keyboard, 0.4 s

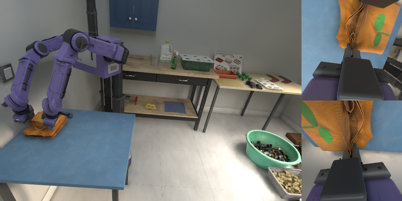R -657 638 752, -17 94 29, 0 30 -96, 9. L -520 638 742, -34 90 27, 0 -29 96, 8. Base. Camera 1507, 4 49 87, 100 -9 0

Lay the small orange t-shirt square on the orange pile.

R> a1 f2 s3 i1 x2 L> a1 f3 s2 i1 x2
